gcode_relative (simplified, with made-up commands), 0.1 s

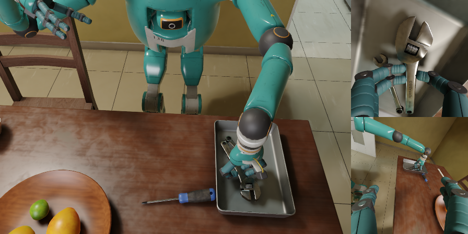R 437 -230 325, 24 86 -44, 93 -7 36, 126, tips 0 -75 146, 12 74 147, -12 74 147. L 684 246 16, -2 4 -100, 37 -93 -5, 16, tips 0 20 129, 12 -15 130, -12 -12 130. Camera 1101 83 754, -64 -4 -77, -6 100 0

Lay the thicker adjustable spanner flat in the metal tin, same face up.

T2 G91 G1 X0.1 Y0.2 Z-2.4 A0.0 B0.0 C0.0 S1.1
